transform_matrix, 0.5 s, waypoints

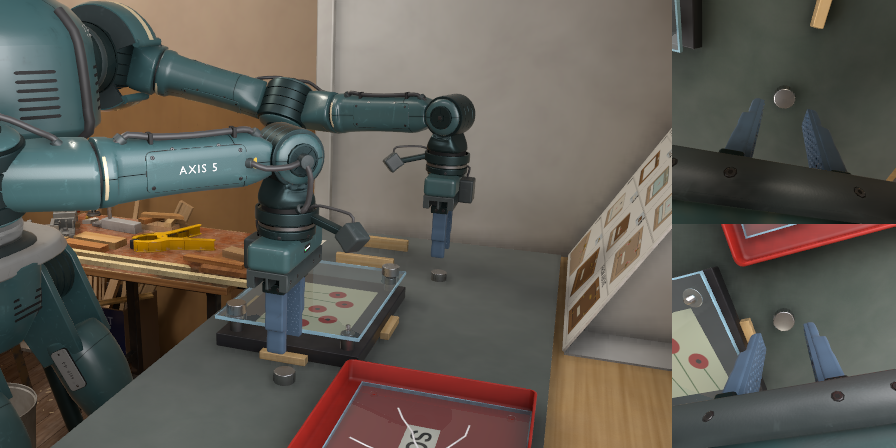R 525 -164 73, -1 0 -100, 0 -100 0, 40. L 633 236 71, -1 0 -100, 0 100 0, 40. Base. Camera 810 -882 431, -29 91 -28, 95 31 2
right matrix: 1.000 -0.002 -0.014 0.525 -0.002 -1.000 0.002 -0.164 -0.014 -0.002 -1.000 0.073; gripper: 0.040
left matrix: -1.000 -0.003 -0.006 0.633 -0.003 1.000 0.004 0.236 0.006 0.004 -1.000 0.071; gripper: 0.040
base: 0.000 0.000 0.000

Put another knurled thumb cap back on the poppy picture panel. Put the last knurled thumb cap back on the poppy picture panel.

right matrix: 1.000 -0.002 -0.014 0.524 -0.002 -1.000 0.002 -0.164 -0.014 -0.002 -1.000 0.027
left matrix: -1.000 0.006 -0.006 0.633 0.006 1.000 0.003 0.237 0.006 0.003 -1.000 0.026
